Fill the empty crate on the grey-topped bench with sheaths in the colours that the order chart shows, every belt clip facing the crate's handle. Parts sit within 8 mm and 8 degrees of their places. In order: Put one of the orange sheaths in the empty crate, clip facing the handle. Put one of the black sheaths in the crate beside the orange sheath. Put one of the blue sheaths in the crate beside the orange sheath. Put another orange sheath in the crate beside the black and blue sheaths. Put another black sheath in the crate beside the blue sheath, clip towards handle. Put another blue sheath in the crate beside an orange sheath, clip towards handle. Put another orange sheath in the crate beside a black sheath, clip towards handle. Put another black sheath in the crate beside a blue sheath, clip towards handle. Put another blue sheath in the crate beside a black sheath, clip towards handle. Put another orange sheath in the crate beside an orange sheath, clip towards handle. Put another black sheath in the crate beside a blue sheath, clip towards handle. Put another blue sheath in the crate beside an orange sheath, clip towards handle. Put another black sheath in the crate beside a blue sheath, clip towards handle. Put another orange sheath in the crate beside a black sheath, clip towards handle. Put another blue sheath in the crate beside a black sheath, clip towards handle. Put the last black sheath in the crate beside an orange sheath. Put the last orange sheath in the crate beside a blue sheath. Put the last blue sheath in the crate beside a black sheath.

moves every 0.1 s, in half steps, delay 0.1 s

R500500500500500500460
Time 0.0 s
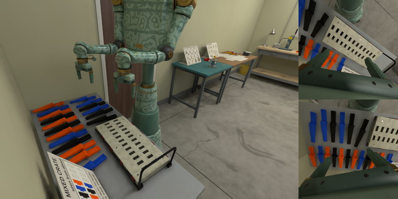C529 R394611497500600500588500453110e444557549 L470606447500600501588500452110e529552488

R500500500500500500460 L520498496
R500498500500500500460 L547498488
R502498501500500500475 L571500484
L583498481
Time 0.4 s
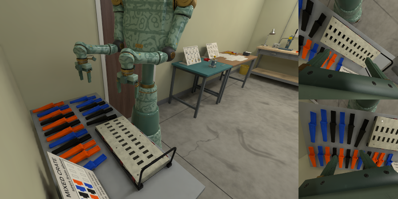C529 R394611497500600501588500453055e444557549 L477606445500600501588500452110e533553489

L589498479
L592500476
L592500476
L594498477e569502498
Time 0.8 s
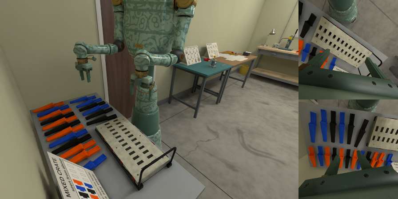C529 R394611497501600500588500453052e444557549 L497606440500600501588501452110e546556491

L594498477
L594498477
L590498477
L584500479
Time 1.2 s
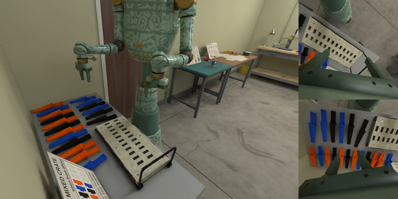C529 R394611497500600501588500453052e444557549 L518606435500600501588501452110e561556491

L576500482
L565498483
L542498490
L517500497
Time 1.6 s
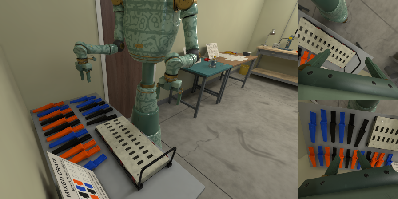C529 R394611497500600501588500452052e444557549 L534605431500600501588500452110e572554491

hold
hold
L500498500
R499498502
R490500508503496503500
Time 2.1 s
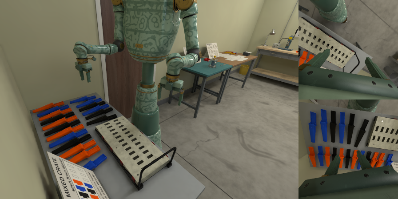C529 R394611497500600501588500452052e444557549 L534606431500600501588500452110e574554491

R475500522508492510500
R460500535512488517500
R444498547519484522500
R428492562525478527500e481502518
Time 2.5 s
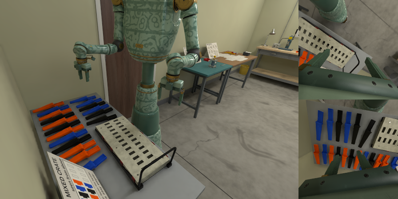C529 R389611502493600506590509458052e442557551 L534605431500600501588500452110e574554491

R414482573532472530500e479502521
R401470582541468536500e472502527
R389454590550464540500e467502533
R382432596559462540500e463500538
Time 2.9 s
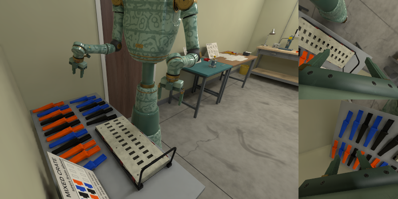C529 R370607517467591525591537483052e437558556 L534605431500600501588500452110e574554491

R379410597569460540500e459496543
R376384593582458542500e455492545
R383356583595460543500e453488549
R398332565606464542500
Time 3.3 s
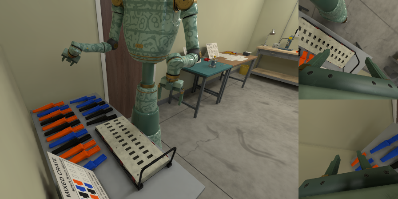C529 R343588538432556548573558535052e428557565 L534605431500600501588500452110e574554491

R415312542615470541500
R437298518625480544500
R465294486633490550500
R495300454640502555500e440460560
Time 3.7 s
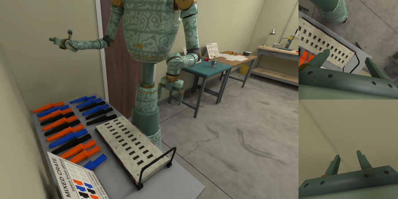C529 R323548547413486548545520587052e417552577 L534605431500600501588500452110e574554491

R529318423642514560500e437452561
R557348399639526570500e440446559
R582384382636536584500e441438552
R604430374624540598500e443432549
